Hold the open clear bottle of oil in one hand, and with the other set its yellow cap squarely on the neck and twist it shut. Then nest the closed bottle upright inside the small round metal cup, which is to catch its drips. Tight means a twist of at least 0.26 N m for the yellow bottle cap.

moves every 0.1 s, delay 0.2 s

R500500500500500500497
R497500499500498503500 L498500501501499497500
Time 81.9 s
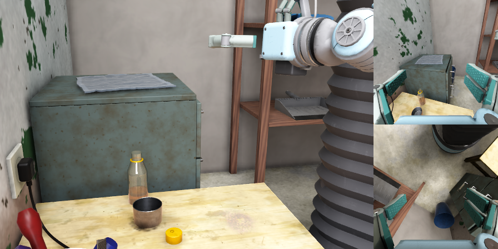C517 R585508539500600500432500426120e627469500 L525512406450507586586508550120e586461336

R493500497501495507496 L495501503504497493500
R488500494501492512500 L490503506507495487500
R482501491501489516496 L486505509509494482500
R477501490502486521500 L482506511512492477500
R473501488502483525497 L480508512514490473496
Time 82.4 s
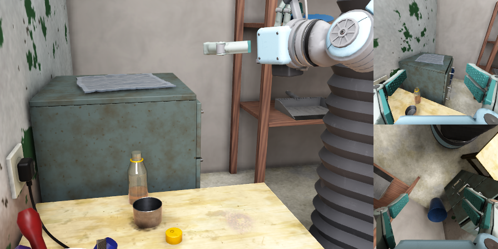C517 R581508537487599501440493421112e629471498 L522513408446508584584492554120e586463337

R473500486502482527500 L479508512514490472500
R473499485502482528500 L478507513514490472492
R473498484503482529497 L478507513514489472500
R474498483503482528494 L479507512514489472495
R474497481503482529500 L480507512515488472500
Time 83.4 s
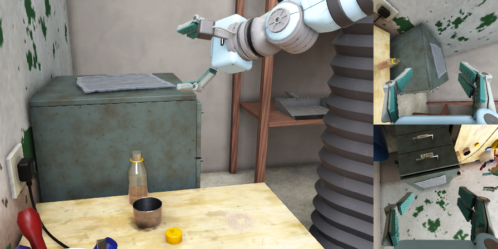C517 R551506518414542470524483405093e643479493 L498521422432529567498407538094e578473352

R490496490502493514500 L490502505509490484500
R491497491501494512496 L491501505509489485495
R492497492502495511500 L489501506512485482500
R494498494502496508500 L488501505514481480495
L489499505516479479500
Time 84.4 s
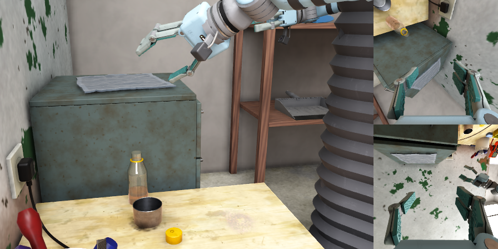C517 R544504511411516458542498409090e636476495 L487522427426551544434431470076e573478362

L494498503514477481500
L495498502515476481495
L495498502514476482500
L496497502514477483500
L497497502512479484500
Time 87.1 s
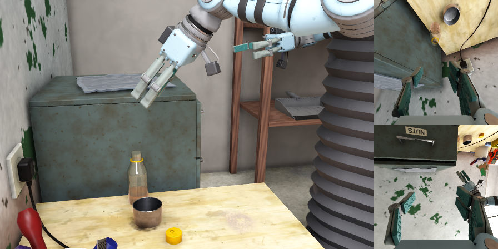C517 R544524511411516458542498409090e636492496 L482539429442579521466500406059e560495378

R500519500e500520500 L500519500e500520499
R500521500e500520500 L501521500e501521500
R500520500e500521500 L501520500e500521500
R500519500e501521500 L500518500e500520499
R501521500e500521500 L500520500e500521500
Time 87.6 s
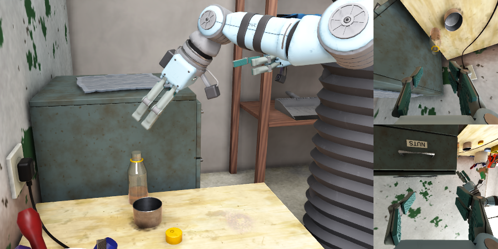C517 R544536511411516458542498409090e635505496 L482552430442579521466500406059e560508378

R500521500e500521500 L500521500e500521500
R500517500e501521499 L500518500e499520499
R500512500e502521498 L500512500e498518498
Re502512499 L500505500
hold
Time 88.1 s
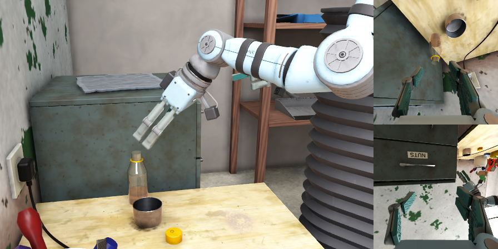C517 R544545511411516458542498409090e636515496 L482561429442579521466500406059e560518378

hold
hold
R500501500
L500501500
L497506502
L493513503500500500494
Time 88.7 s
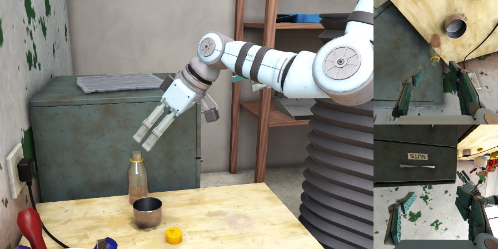C517 R544546511411516458542498409090e636518495 L482562429442579521466500406059e560520377

L489518505
L486521505500500500489
L487519505
L490515504
L494508502
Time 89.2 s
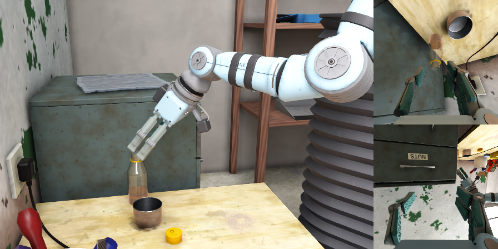C517 R544546511411516458542498409090e636518495 L477569431442579521466500406046e558520383

hold
hold
L500500500500500501475
L500500500
hold
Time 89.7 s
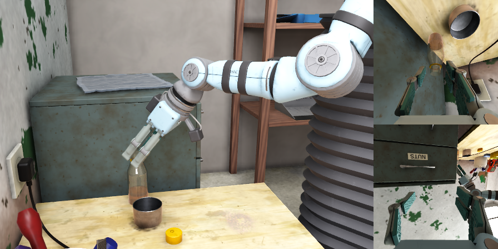C517 R544546511411516458542498409090e636518495 L474573432442579521466500406046e556519386

hold
hold
hold
L500491500500500500496
L501482501501501499500
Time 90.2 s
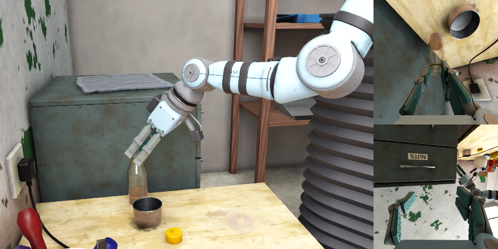C517 R544546511411516458542498409090e636518495 L474573432442579521466499406023e556520386

L507475503501505499500
L514471505500510499500
L522473508500515499500
L528475511500518498500
L532478512500519498500
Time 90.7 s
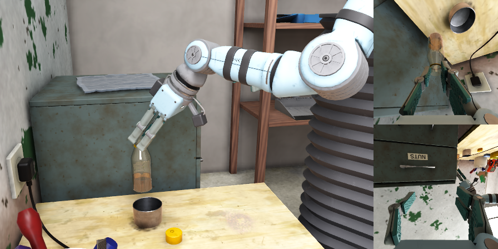C517 R544546511411516458542498409090e636518495 L479561434445579527456500410023e557519379

L536481513500519497500
L538482513500519497500
L540482513500520497500
L541483514500520497500
L540484515500520497500
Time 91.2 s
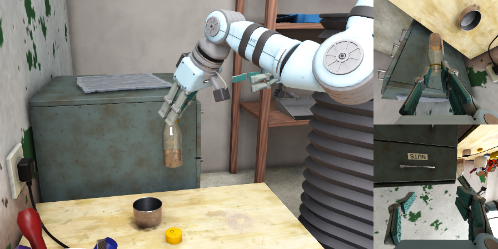C517 R544546511411516458542498409090e636518495 L498550441460581543429502430023e559518372

L539484517500520498500
L537484519501520498500
L534483523501520497500
L530484528502520497500
L524484536503520498500
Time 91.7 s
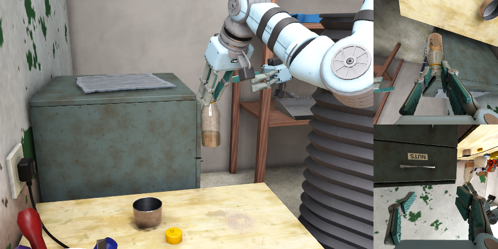C517 R544546511411516458542498409090e636518495 L519541450480582553409504460023e561521377

L519483543503519499500
L512484549503516499500
L507486553504514498500
L504490553503510499500
L501493551503506500500
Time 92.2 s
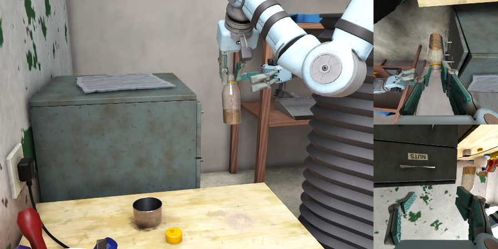C517 R544546511411516458542498409090e636518495 L528533469500581559401508489023e562522399

L501496548502503501500
L501498541502501502500
L501499531
L501500521502499501500
L501500510
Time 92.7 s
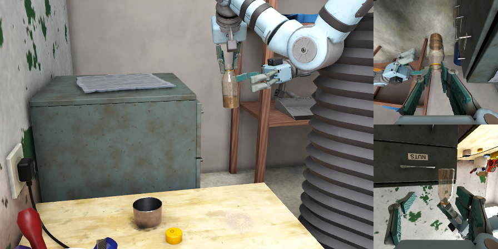C517 R544546511411516458542498409090e636518495 L529531498509579561400509503023e564513427

hold
hold
hold
R493501496
R484503492500500500489
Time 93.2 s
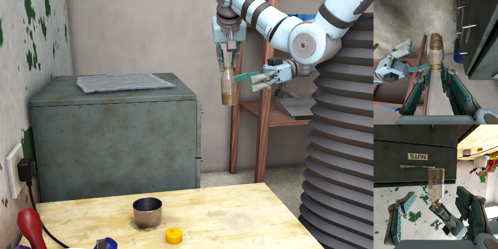C517 R544546511411516458542498409090e636518495 L530531502507578563400508502023e565512428

R478504489
R476505489500500500480 L500500500
R479504490
R484503492
R492502496
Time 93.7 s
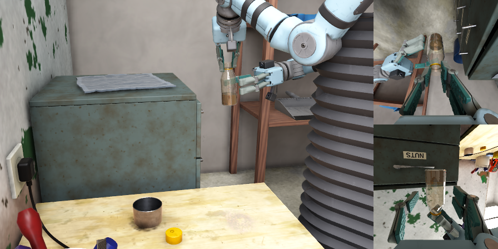C517 R535548506411515458543498410071e628514495 L530531502507578563400508502023e565512428

R497501499
R499500501500500499500
R500500500500500499471
hold
hold
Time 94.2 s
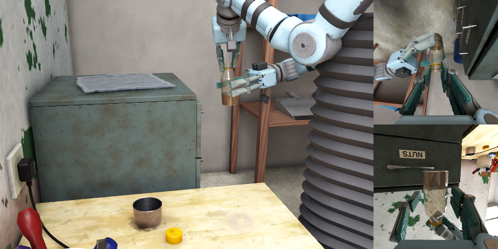C517 R531549504411516457543497410068e623511496 L530531502507578563400508502023e565512428

hold
hold
hold
hold
R500500500500500500492
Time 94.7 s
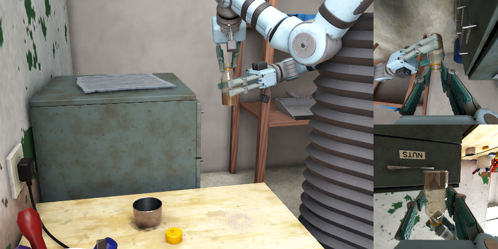C517 R531549504411516458543497410045e624511496 L530531502507578563400508502023e565512428

hold
hold
hold
hold
L500500500500500500527
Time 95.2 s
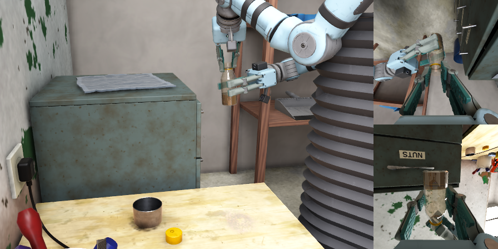C517 R531549504411516458543497410045e623511496 L530531502507578563400508502023e565512428

hold
hold
hold
hold
hold
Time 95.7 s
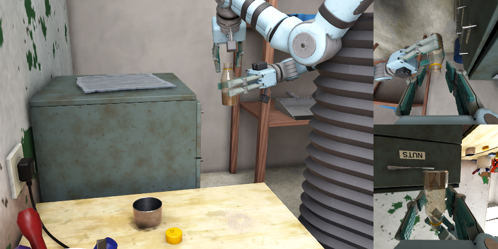C517 R531549504411516458543497410045e623511496 L530531502507578563400508502050e565512428

L500496497500500500506
L499490492
L496486484500497500500
L493484476500494500500
L489487469500490500500
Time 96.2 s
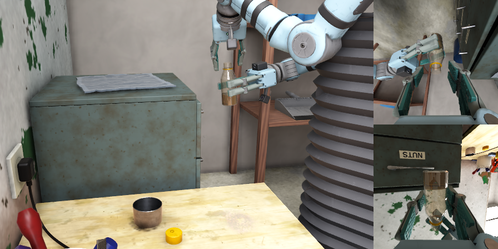C517 R531549504411516458543497410045e623511496 L529529500507578563400508502056e564512428

L484495463499485500500
L481503459498483500500
L481508457498482500500
L481514457498482501500
L481519457497482501500
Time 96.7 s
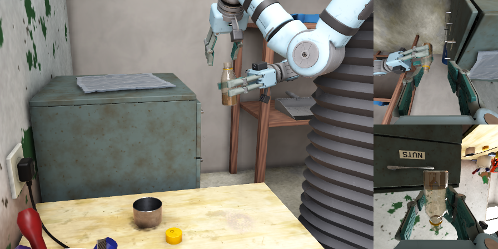C517 R531549504411516458543497410045e623511496 L522525480491578562403507476056e560519410

L481522456496482500500
L482525457496483499500
L482527456496484498500
L483528457495484497500
L484529458494484496500
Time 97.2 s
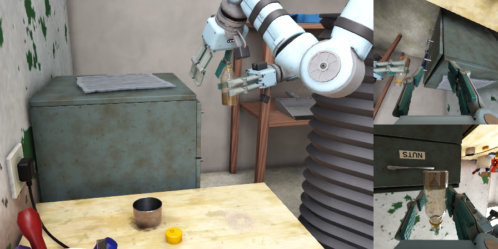C517 R531549504411516458543497410045e623511496 L513534459473581553415506448056e560521390

L485530458493485495500
L486530459492486494500
L486530459492487493500
L487530459492487491500
L488530459492487490500
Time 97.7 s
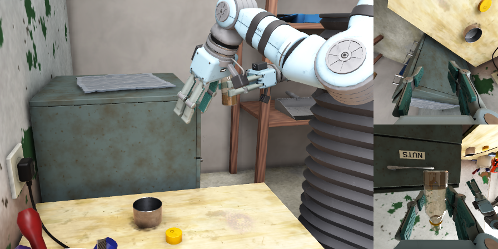C517 R531549504411516458543497410045e623511496 L504551436469588535433506426056e558518371

L489529461492488490500
L490530461492487490500
L491530463491487489500
L492529466492488489500
L494528470493489490500
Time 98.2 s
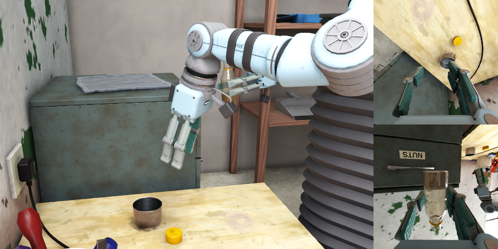C517 R531549504411516458543497410045e623511496 L497569412482597514456505410056e552512365

L495526475493490491500
L497521483494492493500
L499516489496494495500
L500512494497497497500
L500509498
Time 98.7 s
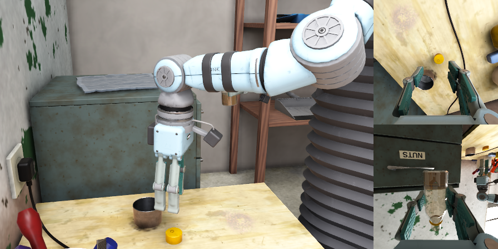C517 R531549504411516458542497410045e624511496 L494582399497600502473502404056e548511371

L500506500
hold
hold
hold
L501508500
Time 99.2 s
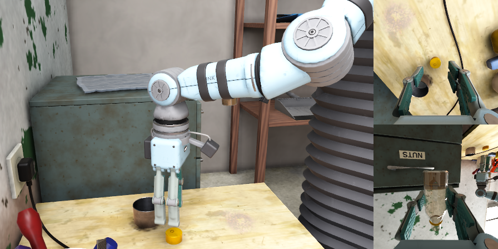C517 R531549504411516458543497410045e623511496 L494587397500600500476500403056e547512374

L502517500500499500495
L501521501
L500521501500500501491
L500518500
L500514500
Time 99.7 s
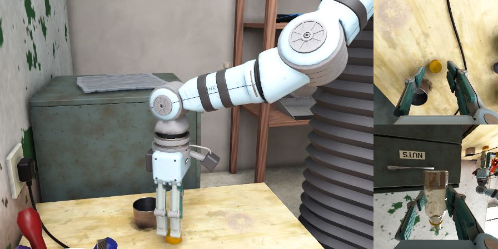C517 R531549504411516458542497410045e623511496 L494596397500600500476500403046e546512380

L500507500
L500502500500500500500
hold
L500500500500500500480
hold
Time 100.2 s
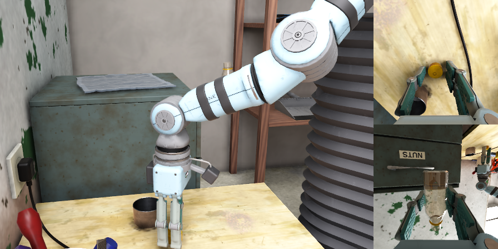C517 R531549504411516458543497410045e623511496 L494599397500600500476500403046e545512383

hold
hold
L500499501500500500496
hold
hold
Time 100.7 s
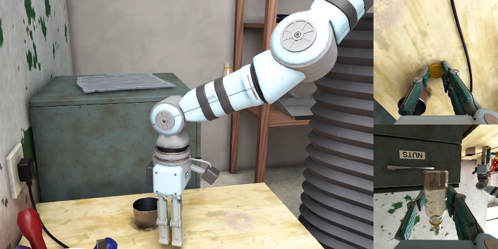C517 R531549504411516458543497410045e623511496 L494600397500600500476500403028e545512383

hold
L500492499
L500482500501499501500
L501473505503497502500
L502467511505494503500
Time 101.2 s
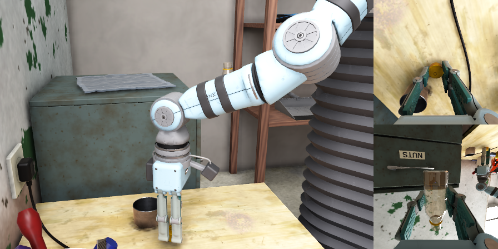C517 R531549504411516458543497410045e623511496 L494596397499600500477500403028e546513380

L503464518508490504500
L505463524510488505500
L507462528511487505500
L507462531512486505500
L507462533512486505500
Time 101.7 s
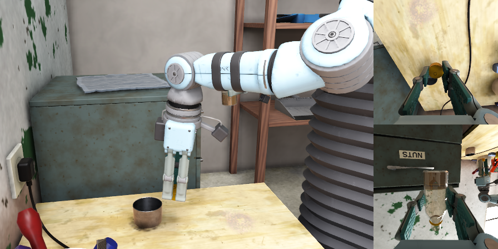C517 R531549504411516458543497410044e623511496 L496576408487598513495512401028e552512366

L508460535512487504500
L508460537512487504500
L508461538512486503500
L508462540512486502500
L508463540512486502500
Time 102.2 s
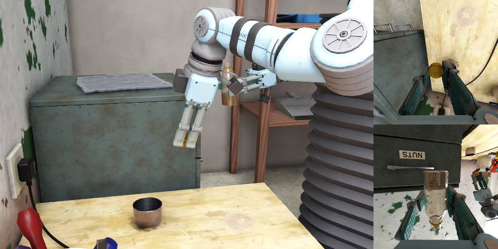C517 R531549504411516458543497410044e623511496 L500554426473592527518533407028e554513366

L507463541511486501500
L507465542510486499500
L507468545509486498500
L507471546508486497500
L507475547507487495500
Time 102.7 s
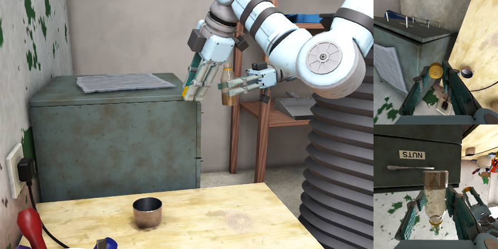C517 R531549504411516458542497410044e623511496 L504537446465587535539548421028e555519383

L507478548506487493500
L507481549503487492500
L508483551502486490500
L510485550500486489500
L511487547499487489500
